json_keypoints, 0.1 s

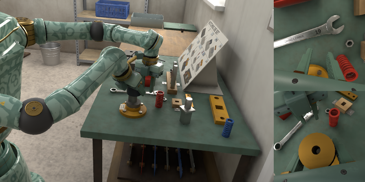R 615 186 94, 30 57 -77, 89 -46 0, 58. L 647 289 53, 0 1 -100, 95 -32 -1, 33. Base. Camera 743 -623 535, -13 87 -48, 98 19 7
{"right": {"points": [579.7, 118.2, 186.2, 580.7, 204.2, 94.0, 649.6, 168.2, 93.9]}, "left": {"points": [647.0, 288.3, 172.6, 671.7, 280.8, 52.5, 621.7, 297.7, 52.7]}, "base": [0.0, 0.0, 0.000]}

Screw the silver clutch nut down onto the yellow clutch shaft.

{"right": {"points": [579.4, 118.0, 188.2, 585.0, 201.7, 96.0, 644.9, 170.4, 96.0]}, "left": {"points": [646.5, 288.1, 172.9, 671.2, 280.7, 52.8, 621.2, 297.7, 53.0]}, "base": [-0.1, 0.0, 0.000]}
